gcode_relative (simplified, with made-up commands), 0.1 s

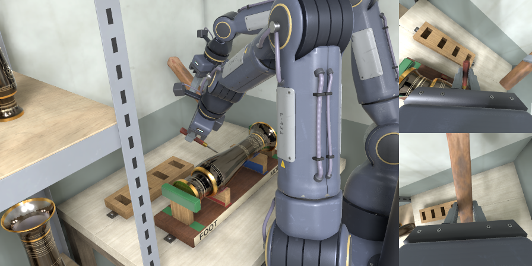R 604 -169 225, 46 11 -88, -16 -97 -20, 33. L 494 -10 182, 62 -8 -78, 33 -88 35, 12. Camera -107 615 653, 59 -65 -48, -76 -65 -6

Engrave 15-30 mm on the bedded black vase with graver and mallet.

T1 G91 G1 X3.7 Y-3.5 Z-7.7 A2.1 B1.7 C-6.2 S0.2
T2 G91 G1 X3.1 Y-0.6 Z3.9 A0.0 B0.0 C0.0 S0.5
